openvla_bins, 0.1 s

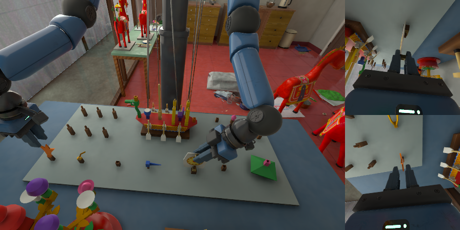R -439 82 503, -9 72 69, -7 69 -72, 20. L 85 134 502, -61 54 58, -7 69 -72, 16. Base. Camera 560, 4 -72 -69

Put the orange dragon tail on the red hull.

128 128 128 128 128 128 54 128 128 128 128 128 128 25 128 128 128
